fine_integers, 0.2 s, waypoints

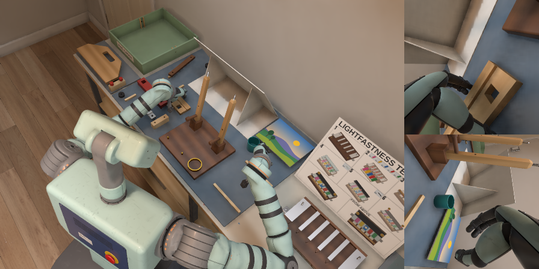R 523 -267 163, 51 -39 -77, 70 71 11, 33, tips 13 17 104, 18 62 106, 3 62 105. L 667 243 29, 10 32 -94, -94 33 1, 78, tips 13 6 104, 18 -84 105, 3 -84 106. Base. Camera -150 -394 1192, 50 30 -81, 53 -85 1
52310,-26734,16289,9797,22507,-2084,3276,1250,1682,10417,1753,6220,10560,316,6216,10520,66661,24269,2895,-16452,23336,2967,7768,1306,597,10445,1829,-8424,10537,341,-8439,10551,0,0,0

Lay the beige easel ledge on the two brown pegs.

52308,-26731,16296,9794,22501,-2090,3266,1261,1587,10462,1757,6268,10583,319,6198,10514,66660,24277,2516,-16472,23333,2961,7751,1311,595,10447,1824,-8419,10539,345,-8456,10550,2,-8,2
